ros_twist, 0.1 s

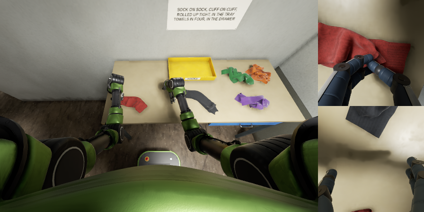R 604 -72 877, 0 0 -100, -86 -51 0, 126, tips 0 -75 145, 12 74 147, -12 74 147. L 580 317 861, 0 -10 -100, 6 99 -10, 0, tips 0 2 145, 12 -4 148, -12 -1 146. Base. Head 0 63. Camera 98 1 1674, 45 0 -89, 0 -100 0

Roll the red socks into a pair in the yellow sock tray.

right_twist: {linear: {x: 0.000, y: 0.000, z: 0.000}, angular: {x: 0.00, y: 0.00, z: 0.00}}
right_gripper: {position: 0.126}
right_thumb: {thumb_x: 0.000, thumb_y: 0.000, thumb_z: 0.000}
right_index: {index_x: 0.000, index_y: 0.000, index_z: 0.000}
right_middle: {middle_x: 0.000, middle_y: 0.000, middle_z: 0.000}
left_twist: {linear: {x: 0.000, y: 0.040, z: 0.001}, angular: {x: 0.00, y: 0.00, z: 0.00}}
left_gripper: {position: 0.000}
left_thumb: {thumb_x: 0.000, thumb_y: 0.000, thumb_z: 0.000}
left_index: {index_x: 0.000, index_y: 0.000, index_z: 0.000}
left_middle: {middle_x: 0.000, middle_y: 0.000, middle_z: 0.000}
cmd_vel: {linear: {x: 0.000, y: 0.000}, angular: {z: 0.00}}
head: {pan: 0.00, tilt: 0.00}
